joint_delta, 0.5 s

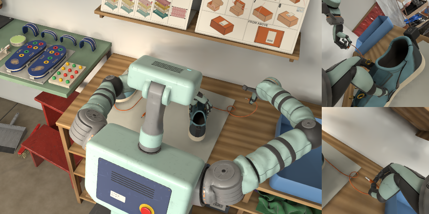R joints 107 66 -96 86 97 -48 69, 674 -207 177, 0 24 -97, 100 -3 0, 0, tips 15 32 91, 16 46 91, 5 37 53. L joints 81 37 -56 87 102 -73 8, 564 -11 117, 0 0 -100, -31 95 0, 61, tips 12 -5 105, 17 -80 107, 4 -79 105. Torso joints 166. Base. Camera -447 -247 1123, 66 28 -70, 43 -90 5

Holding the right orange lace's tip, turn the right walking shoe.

R500500500500500500501500t502513493i504485487m500500500 L486460514450600446314485t500474497i500512501m500513499 B500500500
